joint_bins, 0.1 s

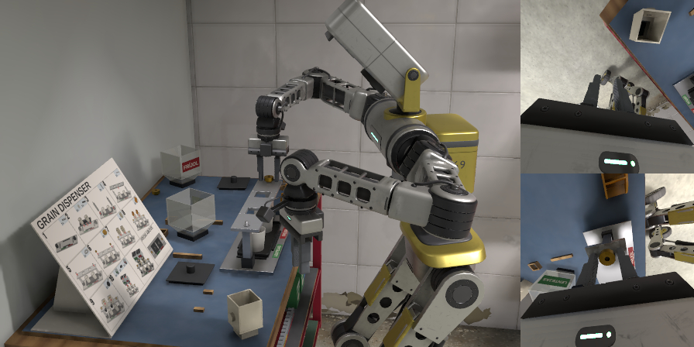R joints 103 64 -100 124 -85 88 -15, 363 -247 935, 1 -1 -100, -96 27 -1, 35. L joints 120 84 -109 118 -82 98 -129, 343 369 976, 0 0 -100, 28 -96 0, 24. Torso joints 368. Base. Camera 484 1582 1628, -5 -94 -35, -100 6 -3

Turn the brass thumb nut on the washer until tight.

132 128 124 128 129 127 87 82 128 128 128 128 128 128 128 57 128 128 128 128
